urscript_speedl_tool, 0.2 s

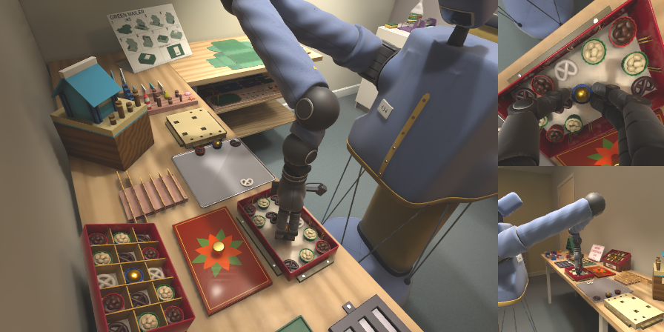R 129 643 510, 0 100 0, -9 0 -100, 37, tips 0 -31 177, 15 29 179, -15 28 178. Base. Camera 674, 3 65 76, 100 -5 0

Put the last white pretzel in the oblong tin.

speedl(in_tool([-0.003, 0.002, -0.061, 0.00, 0.00, 0.00]), a=5)
rq_move(193)
set_thumb([0.000, 0.000, 0.000])
set_index([0.000, 0.000, 0.000])
set_middle([0.000, 0.000, 0.000])
set_base([0.000, 0.000, 0.00])
